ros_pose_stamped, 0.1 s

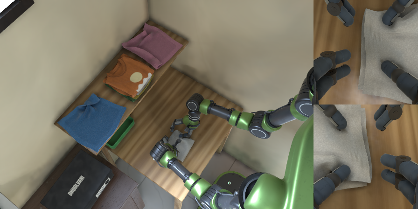R 540 -49 835, 40 53 -75, 88 0 47, 40, tips 0 -30 145, 12 28 146, -12 28 147. L 538 28 835, 40 -53 -75, -88 0 -47, 40, tips 0 30 145, 12 -28 146, -12 -28 147. Base. Camera 204 497 2493, 29 -34 -90, -81 -58 -4
right_pose: {position: {x: 0.5399, y: -0.0490, z: 0.8347}, orientation: {x: -0.611, y: -0.708, z: -0.354, w: 0.026}}
right_gripper: {position: 0.0404}
right_thumb: {thumb_x: 0.0000, thumb_y: -0.0295, thumb_z: 0.1453}
right_index: {index_x: 0.0115, index_y: 0.0278, index_z: 0.1464}
right_middle: {middle_x: -0.0115, middle_y: 0.0281, middle_z: 0.1465}
left_pose: {position: {x: 0.5378, y: 0.0279, z: 0.8348}, orientation: {x: 0.614, y: -0.706, z: 0.352, w: 0.024}}
left_gripper: {position: 0.0404}
left_thumb: {thumb_x: 0.0000, thumb_y: 0.0295, thumb_z: 0.1454}
left_index: {index_x: 0.0115, index_y: -0.0280, index_z: 0.1464}
left_middle: {middle_x: -0.0115, middle_y: -0.0279, middle_z: 0.1465}
base: {forward: 0.0000, left: 0.0000, turn_left: 0.000}

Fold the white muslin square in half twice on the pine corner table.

right_pose: {position: {x: 0.5399, y: -0.0493, z: 0.8320}, orientation: {x: -0.611, y: -0.708, z: -0.354, w: 0.026}}
right_gripper: {position: 0.0407}
right_thumb: {thumb_x: 0.0000, thumb_y: -0.0299, thumb_z: 0.1457}
right_index: {index_x: 0.0115, index_y: 0.0283, index_z: 0.1464}
right_middle: {middle_x: -0.0115, middle_y: 0.0283, middle_z: 0.1467}
left_pose: {position: {x: 0.5378, y: 0.0277, z: 0.8322}, orientation: {x: 0.613, y: -0.706, z: 0.352, w: 0.024}}
left_gripper: {position: 0.0407}
left_thumb: {thumb_x: 0.0000, thumb_y: 0.0292, thumb_z: 0.1455}
left_index: {index_x: 0.0115, index_y: -0.0283, index_z: 0.1459}
left_middle: {middle_x: -0.0115, middle_y: -0.0280, middle_z: 0.1464}
